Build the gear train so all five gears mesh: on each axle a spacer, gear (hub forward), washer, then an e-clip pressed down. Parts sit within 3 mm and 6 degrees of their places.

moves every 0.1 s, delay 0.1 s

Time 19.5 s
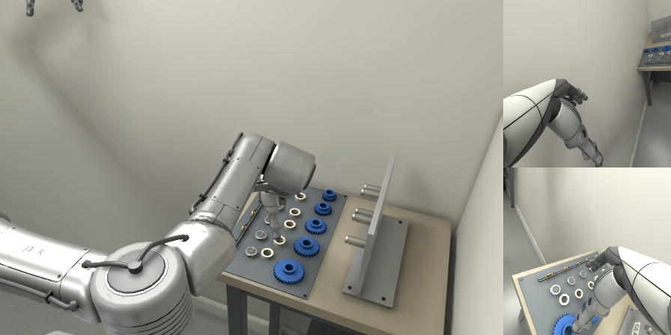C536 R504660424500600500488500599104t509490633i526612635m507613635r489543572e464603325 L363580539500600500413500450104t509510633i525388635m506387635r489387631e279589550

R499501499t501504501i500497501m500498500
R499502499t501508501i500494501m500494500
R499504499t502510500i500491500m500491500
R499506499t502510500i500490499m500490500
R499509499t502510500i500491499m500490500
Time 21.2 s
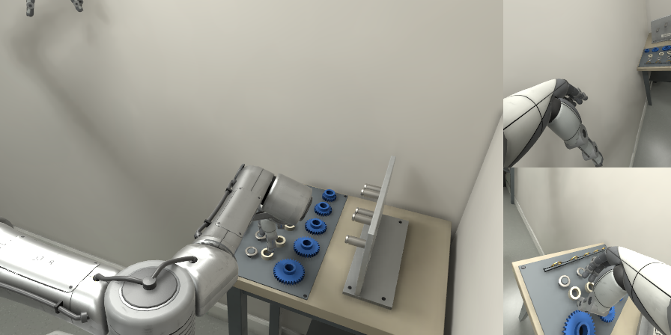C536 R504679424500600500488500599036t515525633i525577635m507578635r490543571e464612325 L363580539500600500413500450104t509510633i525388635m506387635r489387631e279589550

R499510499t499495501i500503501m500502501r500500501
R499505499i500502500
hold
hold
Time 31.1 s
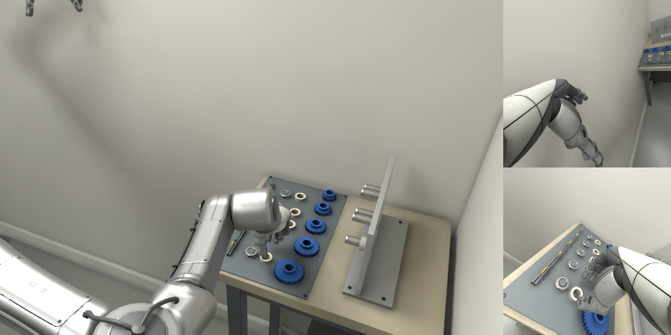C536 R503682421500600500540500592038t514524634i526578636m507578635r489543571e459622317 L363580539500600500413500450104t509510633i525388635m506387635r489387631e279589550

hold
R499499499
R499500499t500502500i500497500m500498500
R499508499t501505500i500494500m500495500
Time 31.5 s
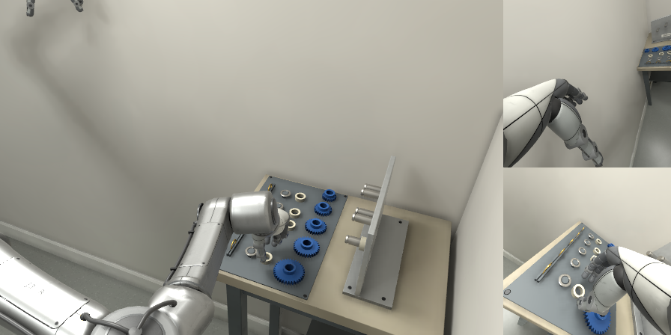C536 R503683421500600500540500592038t514524634i526578636m507578635r489543571e459622316 L363580540500600500413500450104t509510633i525388635m506387635r489387631e279589550

R499516499i500494500m500492500
R499517499t501504500i500494500m500495500
R499511499t501504500i500495500m500495500
R499505499t501504500m500496500
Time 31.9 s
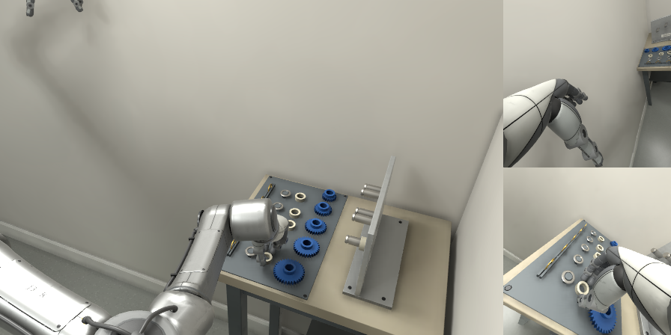C536 R503688420499600500540500592026t515529634i526571636m507571635r489543571e459625316 L363580539500600500413500450104t509510633i525388635m506387635r489387631e279589550

Rt500504499i499497499m500498499
Rt501513496i499493497m500495497r500501498
Rt502521493i498490496m500491496r500500497
Rt502521494i499489497r500500497
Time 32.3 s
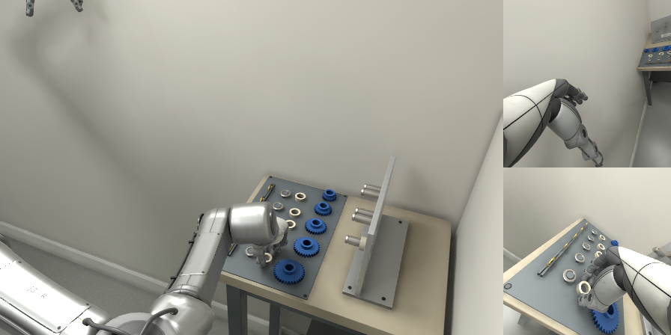C536 R502689420500600500540500592023t515530634i526568635m507569635r489543570e459626316 L363580539500600500413500450104t509510633i525388635m506387635r489387631e279589550

Rt502521494r500500497
R499499500t501520494i498489497m499491497r500500497
R499495500t501520493r500500497
R500490500499500499500t501519494r500501497
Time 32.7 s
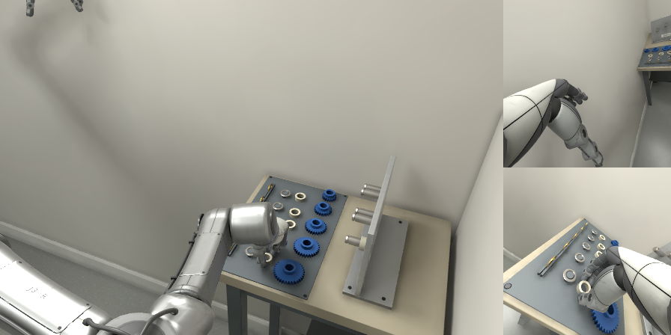C536 R503689420500600500540500592021t515531634i526568636m507569635r489544566e459626316 L363580539500600500413500450104t509510633i525388635m506387635r489387631e279589550

R501486500495498496500t501519494r500501497
R502485502491495493500t501518494r500501497
R504484505486491489500t501518494
R507483506482488487500t501518495i499490497r500501498
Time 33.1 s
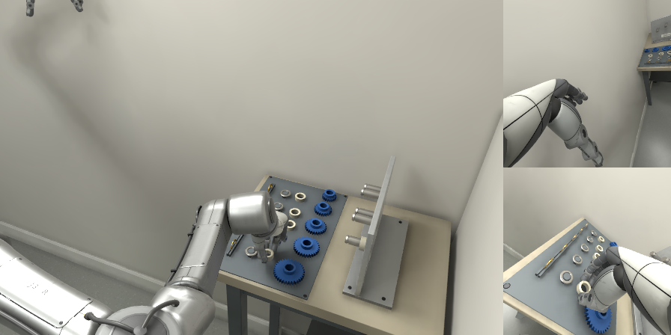C536 R503684420505600494537504593021t515531634i526568636m506569635r489545562e460623318 L363580539500600500413500450104t509510633i525388635m506387635r489387631e279589550

R510482506480487485500t501518495m500492497r500502499
R513483506479488485500t501518495
R515483506479488485500t501518495e513485533
R518482507479487485500t501518495i498490497
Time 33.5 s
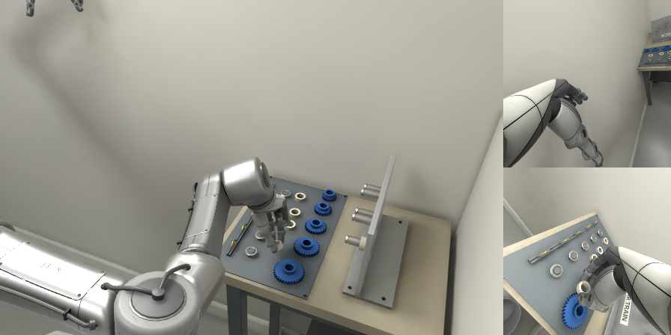C536 R508678422527592471524523594021t515531634i526568636m506569635r489547560e465618329 L363580540500600500413500450104t509510633i525388635m506387635r489387631e279589550

R519482507480487485500t501518495
R520484506480488485500t501518495
R521485505480488484500t500518495
R522485505479487484500t500517495
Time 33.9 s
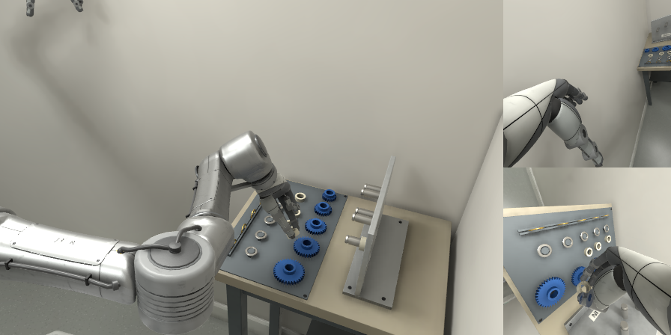C536 R517670424551573454515546588021t515531634i526568636m506569635r489547560e469613341 L363580540500600500413500450104t509510633i525388635m506387635r489387631e279589550

R522486504479487485500t500517495
R522488503480487485500t500517495
R522490502480487485500t500517495
R521491501480488485500t500517495
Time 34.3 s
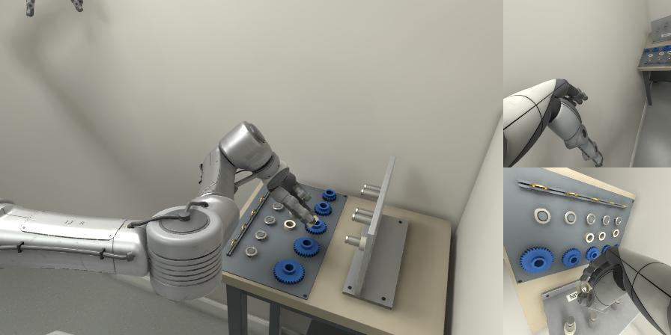C536 R528664426573545447512567573022t515531634i526568636m506569635r489547560e471610351 L363580540500600500413500450104t509510633i525388635m506387635r489387631e279589550

R519493499480488485500t500517495e502498514
R517495498481487485500t500517495m501493497e501498509
R516496496484489487500t500517495
R513498495487492490500t500517495
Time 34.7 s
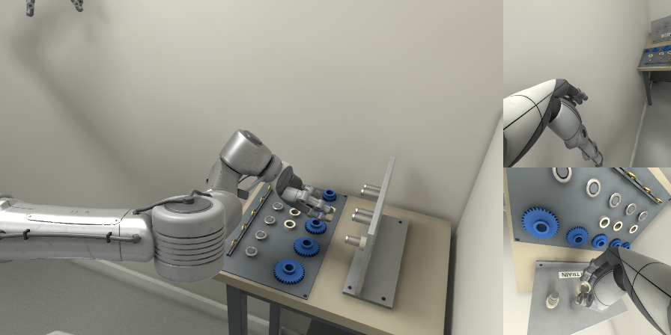C536 R537660427587513453516582554022t515531634i526568636m506569635r489547560e472609356 L363580540500600500413500450104t509510633i525388635m506387635r489387631e279589550

R507499496493496495500t500517495
R502500498497498498500t500517495
Rt500517495
Rt500517495
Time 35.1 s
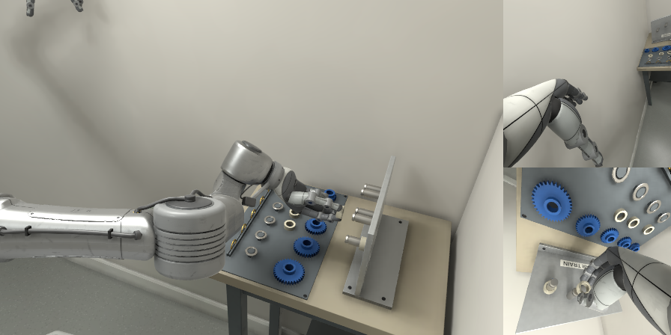C536 R541659426591500459520587545022t515531634i526568636m507569635r489547560e472610357 L363580540500600500413500450104t509510633i525388635m506387635r489387631e279589550

R500499498t500517495
R507500494501500501500t500517495
R513501491t500517495
R514501491t500517495
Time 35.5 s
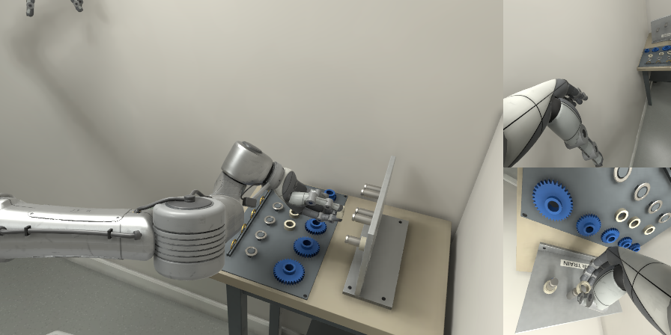C536 R542659425591500460520587545022t515531634i526568636m507569635r489547560e472610356 L363580540500600500413500450104t509510633i525388635m506387635r489387631e279589550

R510500493t500517495
R512499493t500517495
R515499492t500517495
R517499491t500517495
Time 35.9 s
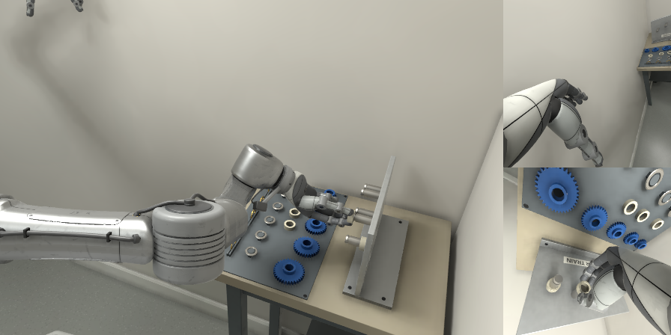C536 R547659423591501459520587546022t515531634i526568636m507569635r489547560e472610355 L363580540500600500413500450104t509510633i525388635m506387635r489387631e279589550

R516499491t500517495
R514499492t500517495
R511499493t500518495
Rt501518495
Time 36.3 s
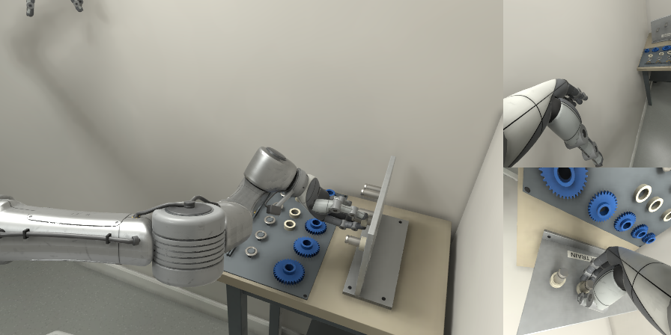C536 R554659420591501459520587546022t515531634i526568636m507569635r489547560e472610354 L363580540500600500413500450104t509510633i525388635m506387635r489387631e279589550

Rt501518495
Rt501518495m499492497
Rt501518495
Rt500513496i498493498m500494498
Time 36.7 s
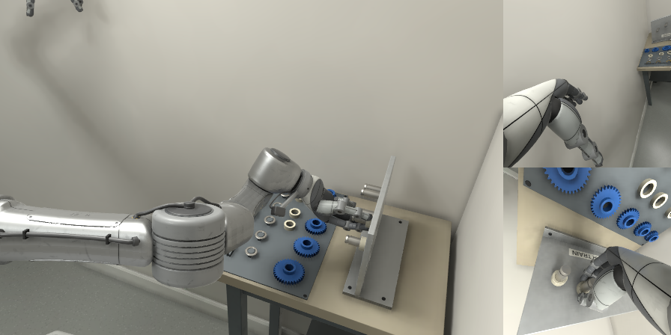C536 R555659419591501460520587546022t515531634i526568636m507569635r489547560e472611354 L363580540500600500413500450104t509510633i525388635m506387635r489387631e279589550

R500499498t500504499i499497499m500498499
R501499498t500499500i501500500m501500500
Ri500501500m500501500
R500499499i500501500m500501500
R499499499t500499500i500501500m500501500
R497500500t500497500i500503500m500503500
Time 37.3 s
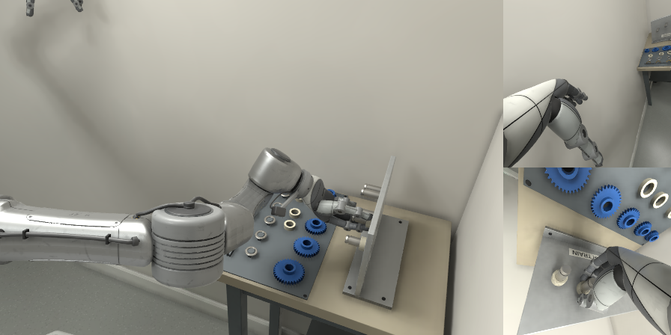C536 R556659419591501460520587546025t515529634i526570636m507571635r489547560e472611354 L363580540500600500413500450104t509510633i525388635m506387635r489387631e279589550

R490499503t499493500i500509500m500507500r500499503
R482499506t499495500i499507500r500499506
R474499510t500498500r500499506e500497505
R469499512501500501500r500499505
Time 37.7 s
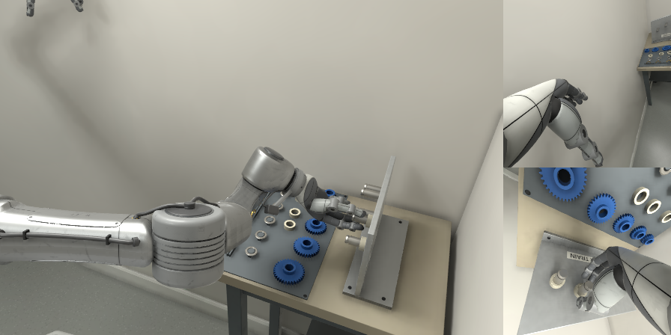C536 R551659421592501460519587546038t514523634i526578636m507577635r489546565e472611354 L363580540500600500413500450104t509510633i525388635m506387635r489387631e279589550

R467499515503500506500r500498504
R469500515506501513500r500498504
R471502517510502520500
R474503517513502525500
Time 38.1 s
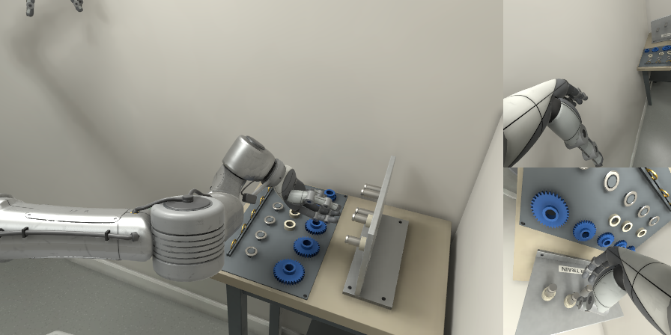C536 R538660427591514460510586551038t514524634i525578636m507578635r489543571e472608355 L363580540500600500413500450104t509510633i525388635m506387635r489387631e279589550

R477506518514501528500
R480508518514501529500
R482511518514502529500
R484512518514502529500
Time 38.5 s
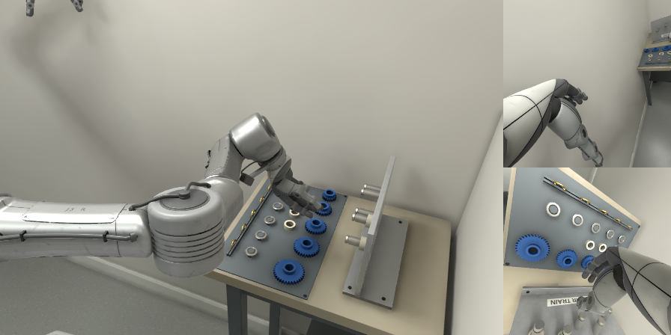C536 R528665435577553464480573566038t514524634i525578636m507578635r489543571e472606356 L363580540500600500413500450104t509510633i525388635m506387635r489387631e279589550

R487514517515502529500
R490515516515502528500
R493516514515501528500
R495517511514501528500
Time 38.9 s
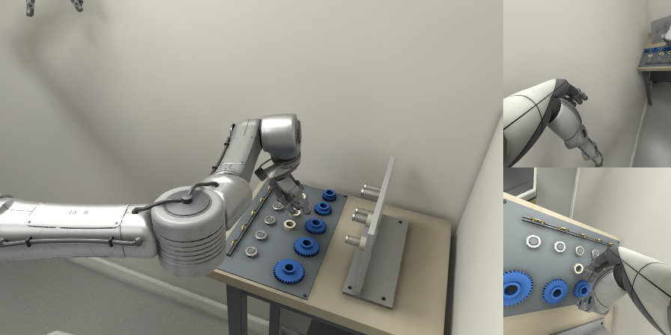C536 R522672443548584476458546578038t514524634i525578636m507578635r489543571e472609358 L363580540500600500413500450104t509510633i525388635m506387635r489387631e279589550

R496516509514501528500
R498516507514502527500
R499515504512502523500
R500514502509501518500
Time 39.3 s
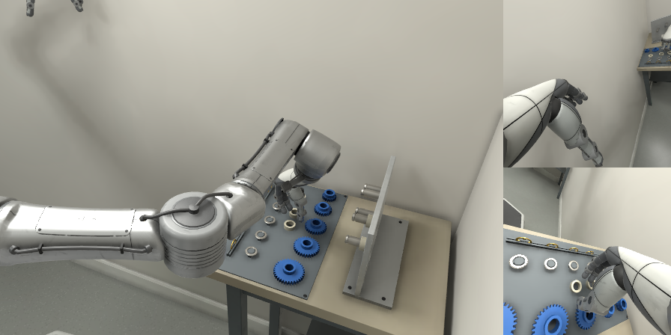C536 R520679448512599494448511585038t514524634i525578636m507578635r489543571e472618365 L363580540500600500413500450104t509510633i525388635m506387635r489387631e279589550

R499508500505500510500
R499502499
hold
hold
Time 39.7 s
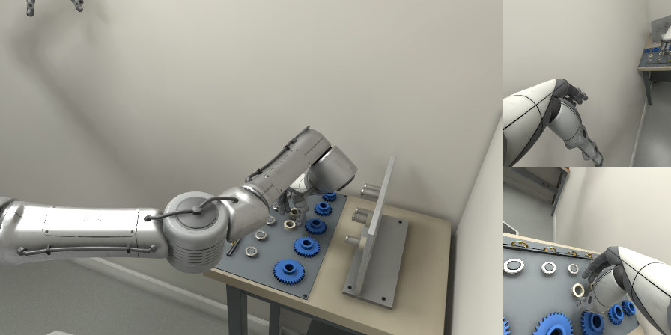C536 R519683449500600501448499585038t514524634i525578636m507578635r489543571e471623371 L363580540500600500413500450104t509510633i525388635m506387635r489387631e279589550

hold
hold
R499509499t500503500i500496500m500497500
R498516499499501500500t501506500i500494500m500493500e499507509
R498517498t501509500i500494500m500490500e499506508
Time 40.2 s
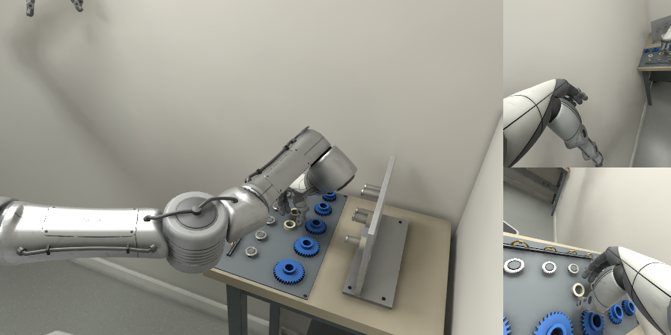C536 R519684449500600501448500585037t514524634i525577636m507577635r489543571e471623372 L363580540500600500413500450104t509510633i525388635m506387635r489387631e279589550

R499510499t501504500i500494500m500495500
R499505499t500503500i500495500m500496500
Rt500506499i500496499m500497499r500500499
Rt501516495i499493497m499494497r500500497
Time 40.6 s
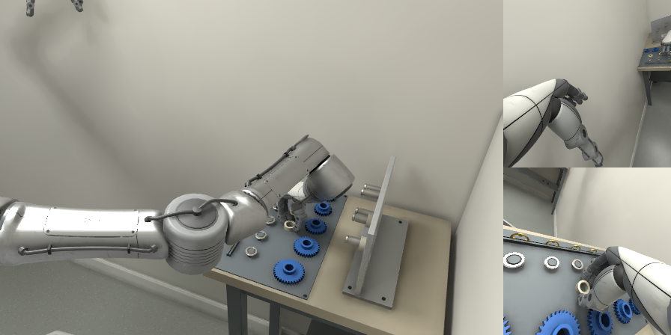C536 R519689449500600500449500586024t515530634i526571636m507569635r489543571e470625373 L363580540500600500413500450104t509510633i525388635m506387635r489387631e279589550

Rt502523492i498490496m499491496
Rt502521493r500500497
Rt502521494i498487497m500491497r500500497
R499499498t502521494r500500497
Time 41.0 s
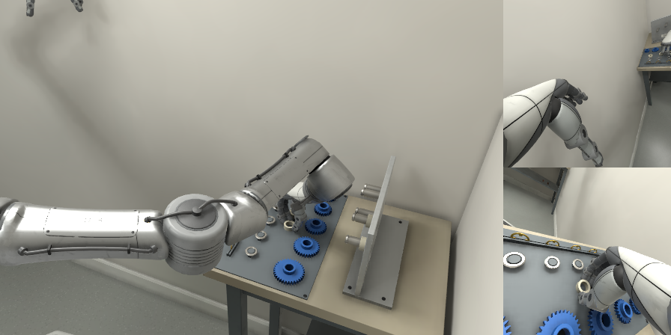C536 R519689449500600500449500586021t516532633i526571635m506568635r489543568e470625373 L363580540500600500413500450104t509510633i525388635m506387635r489387631e279589550

R499495498t502521493r500500497
R499490498500500499500t501520493r500501497
R500486499497500494500t501519494i498488496r500501497
R501485498494500487500t501518495m500492497r500501497
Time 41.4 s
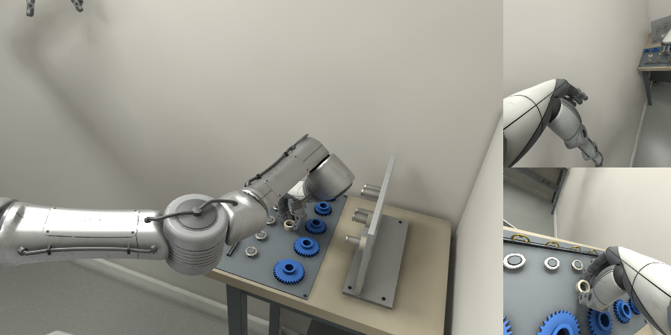C536 R519687448500600500449500586021t516532634i526570636m507568635r489544564e471624372 L363580540500600500413500450104t509510633i525388635m506387635r489387631e279589550

R503483497491500480500t501517495i498489497r500501498
R505482495490499475500t501517495m500493497r500501499
R508482494489499472500t501517495i499490497r500502499
R510482493488500471500t501517495e501476490
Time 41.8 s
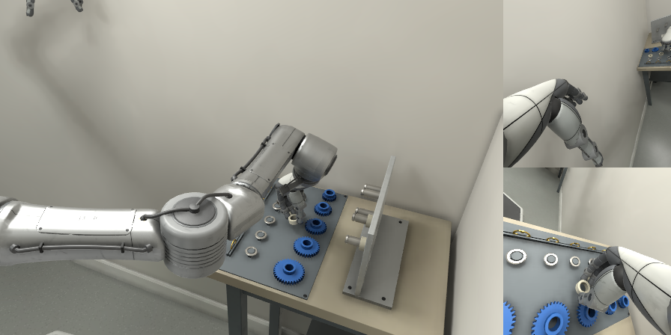C536 R522681447525596488451523584021t515532634i525570636m507568635r489545561e472617365 L363580540500600500413500450104t509510633i525388635m506387635r489387631e279589550

R513483492488500471500t501517495m500494498
R515483491488500471500t501517495
R517485490488500471500t501516495i498491497
R518485489487500471500t501516495
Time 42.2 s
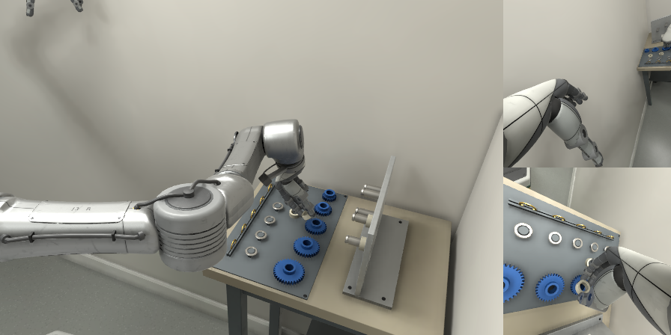C536 R529674444560575473467554577021t515532634i526570636m507568635r489547560e472609361 L363580540500600500413500450104t509510633i525388635m506387635r489387631e279589550

R518487489487499471500t501516495
R518489489487499471500t501517495i498490497m499493497
R518492490487500471500t501519494i498489497m499492497
R518494490488500472500t501520494
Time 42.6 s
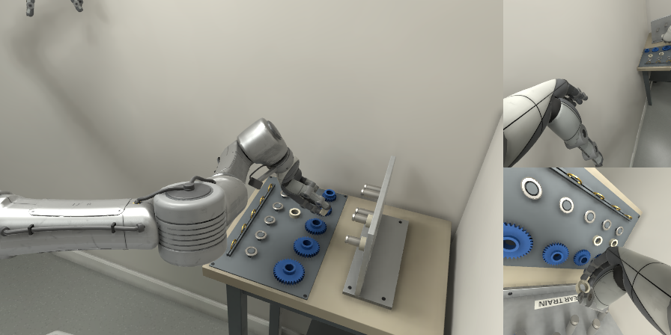C536 R537667439584540463493575566022t515532634i526570635m507568635r489547560e472608362 L363580540500600500413500450104t509510633i525388635m506387635r489387631e279589550

R516497491489500476500t501520494i499488497
R514499491492500481500t501520494
R508499494495500489500t501519494
Rt501518494
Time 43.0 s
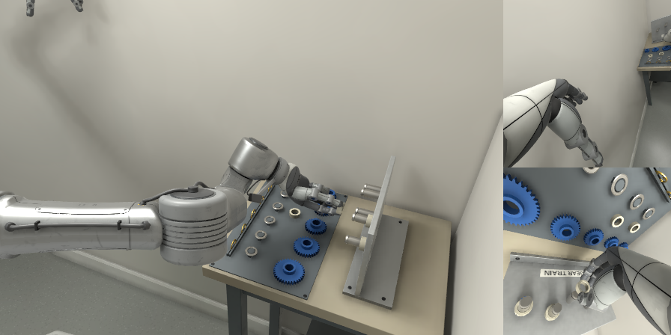C536 R544664436591504460520582554021t516532634i526570636m506568635r489547560e472613365 L363580540500600500413500450104t509510633i525388635m506387635r489387631e279589550

Rt500518495i498489497m500493497
Rt500517495
Rt500517495
Rt500516495i498490497
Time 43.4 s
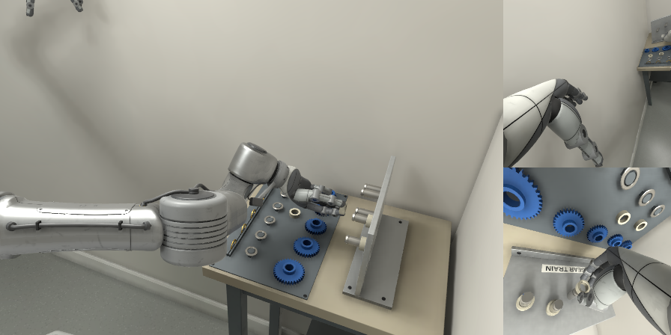C536 R545664436592500460523582552021t515532634i526570636m506568635r489547560e472614365 L363580540500600500413500450104t509510633i525388635m506387635r489387631e279589550

R500500498t500516495m500494498
R500500498t500516495
Rt500517495
Rt500517495
Rt500517495
Rt500517495
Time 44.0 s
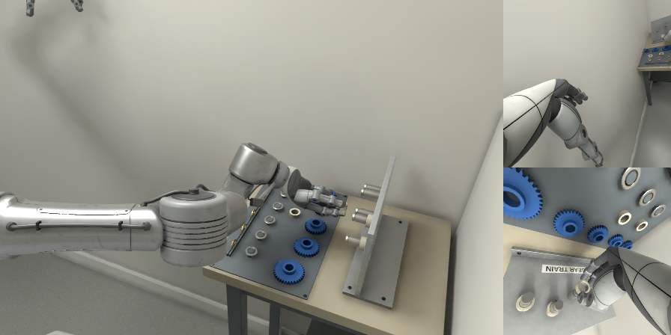C536 R545664435592500460523582552021t515532634i526570636m507568635r489547560e472614365 L363580540500600500413500450104t509510633i525388635m506387635r489387631e279589550

R504499497t500516495
R511499495t500516495
R515499493t500516495
R512499494t500517495
R510499494t500517495
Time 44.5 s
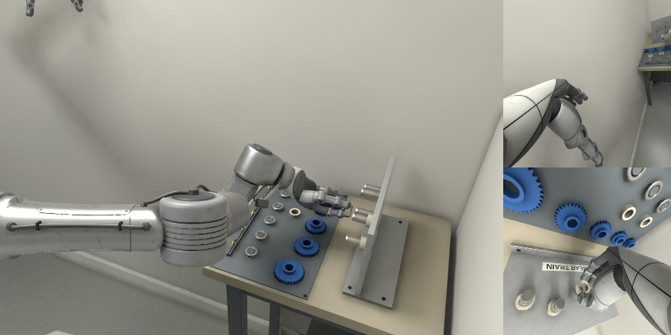C536 R549664434591500460523582552021t515532634i526570636m507568635r489547560e472614365 L363580540500600500413500450104t509510633i525388635m506387635r489387631e279589550

R513499493t500517495
R516499491t500517495e500500501
R517499490t500517495e501499503
R516499491t500517495
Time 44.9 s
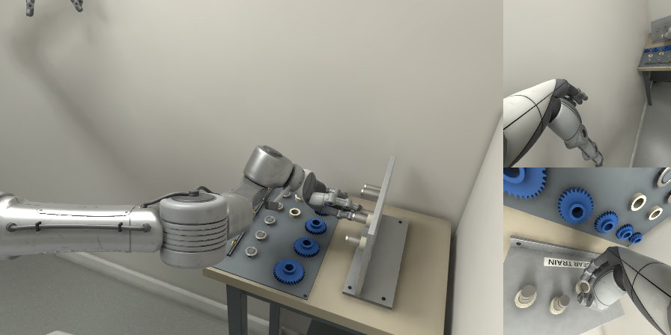C536 R554664432591500460523582552021t515532634i526570636m507568635r489547560e472614365 L363580540500600500413500450104t509510633i525388635m506387635r489387631e279589550

R513499493t500517495
R509499494t500517495
Rt500517495i498489497
Rt500517495
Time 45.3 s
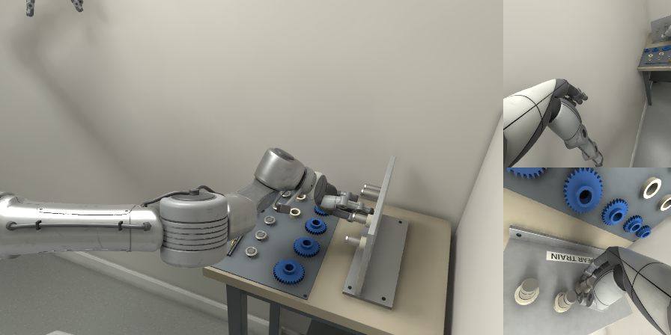C536 R560664430591500460523582552021t515532634i526570636m507568635r489547560e472614365 L363580540500600500413500450104t509510633i525388635m506387635r489387631e279589550

Rt500517495
Rt500517495
Rt500509498i499495499m500497499
R500499498t500501500i500499500m500499500
Rt500499500i500501500m500501500
hold
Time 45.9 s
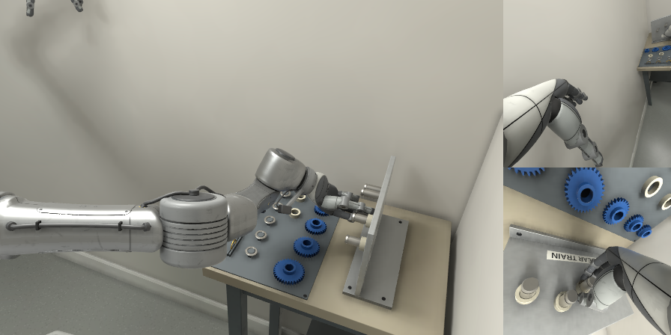C536 R560664429592500460523582552023t515531634i526571636m507569635r489547560e472614365 L363580540500600500413500450104t509510633i525388635m506387635r489387631e279589550

Rt500499500i500501500m500501500
R499500499i500501500m500501500
R494500501t499495500i500505500m500505500
R487500504t499494500i500507500m500509500r500498505
R478499508i500505500m500507500r500497507
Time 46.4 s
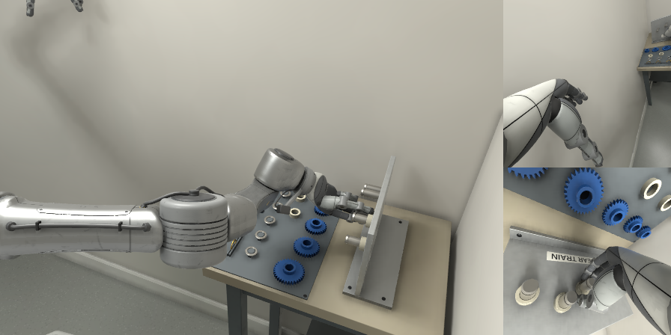C536 R559664430592500460523582552031t515527634i526575636m507573636r489547560e472614365 L363580540500600500413500450104t509510633i525388635m506387635r489387631e279589550

R471498512t500498500i500501500m500503500r500497507
R468499514502501502500i500499499r500499506
R469499515506503506500
R471499515511505512500
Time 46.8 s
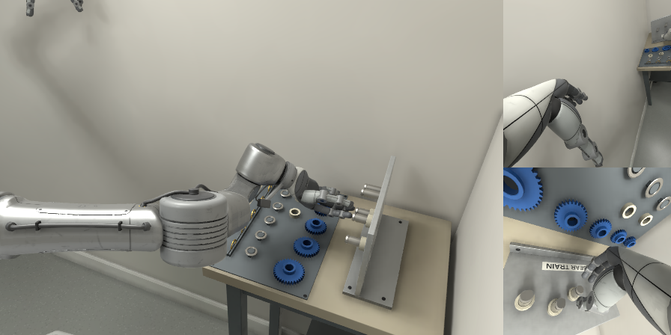C536 R547664435591503459521582554038t514524634i526577635m507578636r489543570e472613365 L363580540500600500413500450104t509510633i525388635m506387635r489387631e279589550

R474499516515507517500r500500501e500494506
R477501516517508520500e500494506
R479502517519509521500e501497507
R481504517519509521500
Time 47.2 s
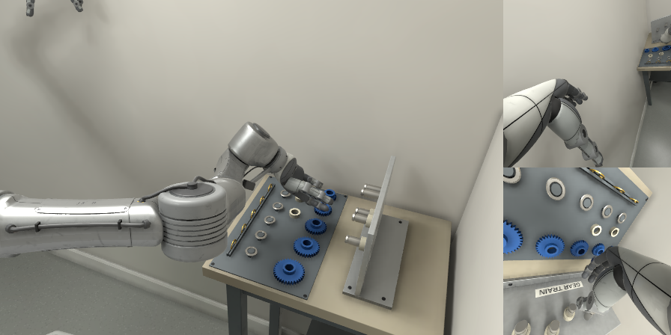C536 R537666442583533455509572568038t514523634i526577635m507578636r489543571e472611367 L363580540500600500413500450104t509510633i525388635m506387635r489387631e279589550

R484505517519508521500
R486507516518508521500
R488507515519508522500
R490509514519508521500
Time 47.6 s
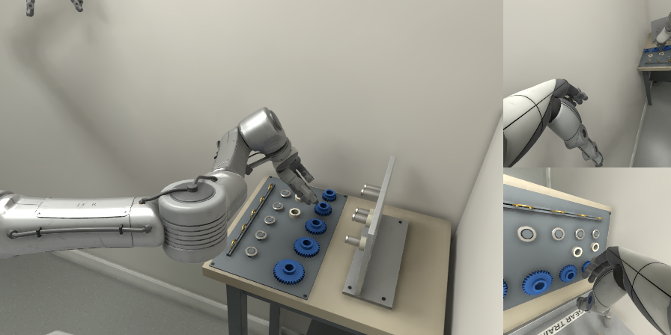C536 R529670450563566459499553584038t514524634i526577635m507578636r489543571e472612367 L363580540500600500413500450104t509510633i525388635m506387635r489387631e279589550

R492509513519508521500
R493511511518509521500
R495511510518509521500
R497512508518508521500
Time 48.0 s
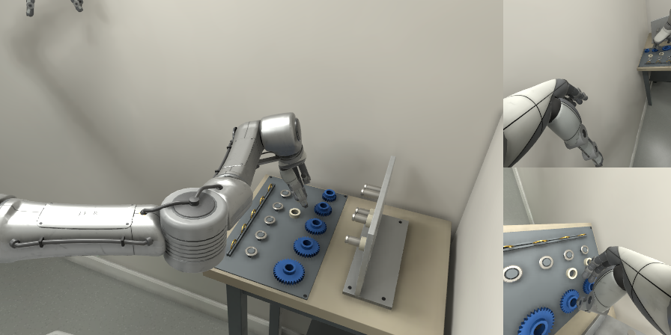C536 R525675456535590473498529596038t514524634i526577635m507578636r489543571e472617367 L363580540500600500413500450104t509510633i525388635m506387635r489387631e279589550

R499512505519508520500
R499513502517507518500e498518497
R499513501514506515500e498515499
R500509500509504510500
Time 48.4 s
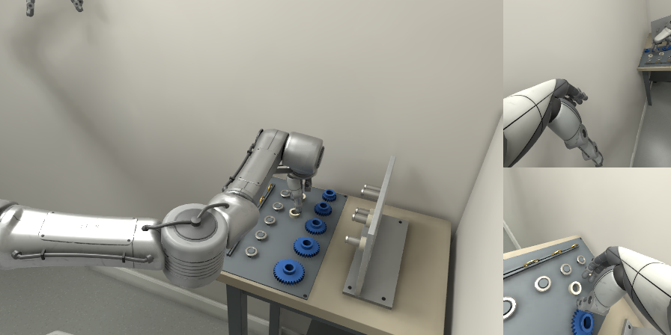C536 R524681459507600494504505600038t514524634i526577635m507578636r489543571e471624366 L363580540500600500413500450104t509510633i525388635m506387635r489387631e279589550

R500504499504502505500
R499500499
hold
hold
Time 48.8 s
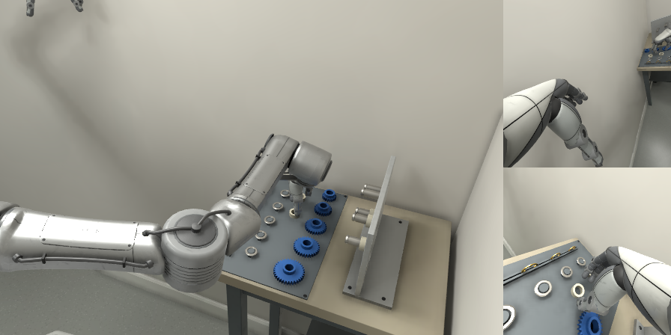C536 R523683460500600500506500600038t514524634i526577635m507578636r489543571e471627365 L363580540500600500413500450104t509510633i525388635m506387635r489387631e279589550

hold
R499508499t500502500i500499500m500498500
R499516499t501505500i500496500m500494500
R499517499t501508500i500492500
R500510498t501504500i500496500m500494500
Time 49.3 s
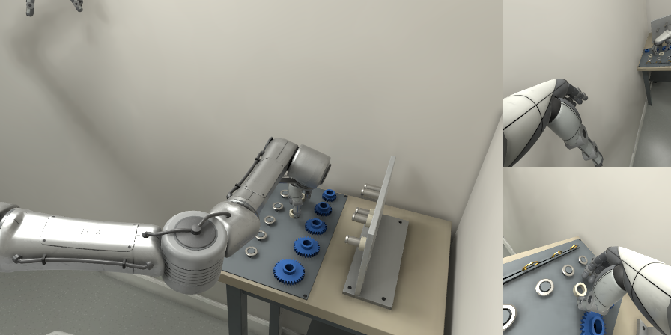C536 R523686460500600500506500600034t514526634i526576635m507576636r489543571e470628366 L363580540500600500413500450104t509510633i525388635m506387635r489387631e279589550

R499504499t501504500i500496500m500494500
Rt500503499i500499500m500498499
Rt501512497i499495499m500496498r500500498
Rt502520493i499492497m500493496r500500497
